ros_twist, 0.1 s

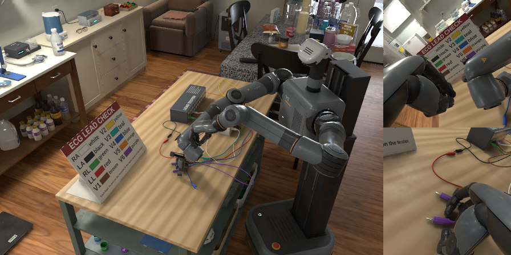R 671 -27 5, 32 2 -95, -21 -97 -10, 11, tips 17 27 107, 26 65 109, 6 44 75, -13 41 67. L 614 139 295, 17 -10 -98, -83 52 -20, 0, tips 15 -42 122, 24 -52 125, 6 -51 125, -13 -51 121. Base. Camera 889 1203 1129, -19 -80 -57, -97 23 0

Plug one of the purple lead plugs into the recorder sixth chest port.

right_twist: {linear: {x: 0.001, y: -0.001, z: -0.022}, angular: {x: 0.00, y: 0.00, z: 0.00}}
right_gripper: {position: 0.012}
right_thumb: {thumb_x: 0.000, thumb_y: 0.000, thumb_z: 0.000}
right_index: {index_x: 0.000, index_y: 0.000, index_z: 0.000}
right_middle: {middle_x: 0.000, middle_y: 0.000, middle_z: 0.000}
right_ring: {ring_x: 0.000, ring_y: 0.000, ring_z: 0.000}
left_twist: {linear: {x: 0.000, y: 0.000, z: 0.000}, angular: {x: 0.00, y: 0.00, z: 0.00}}
left_gripper: {position: 0.000}
left_thumb: {thumb_x: 0.000, thumb_y: 0.000, thumb_z: 0.000}
left_index: {index_x: 0.000, index_y: 0.000, index_z: 0.000}
left_middle: {middle_x: 0.000, middle_y: 0.000, middle_z: 0.000}
left_ring: {ring_x: 0.000, ring_y: 0.000, ring_z: 0.000}
cmd_vel: {linear: {x: 0.000, y: 0.000}, angular: {z: 0.00}}
